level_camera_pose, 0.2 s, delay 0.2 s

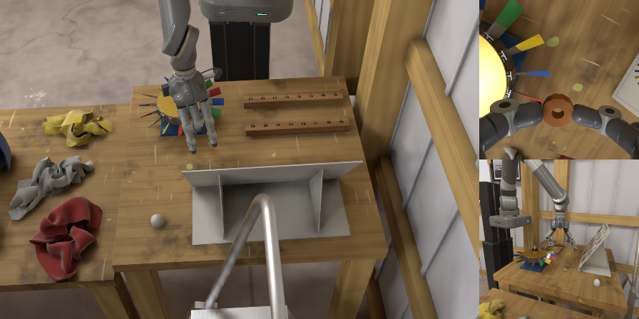R -164 1074 1025, 0 100 -1, 39 0 -92, 27, tips 0 -28 158, 30 98 175, 0 23 160, -30 98 175. Base. Camera 1217, -2 77 63, 100 3 0
R459768506500600499539500408027t500500500i500500500m500500500r500500500 B500500500

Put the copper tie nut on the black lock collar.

R450764516500600500591500458013t500507498m500489495
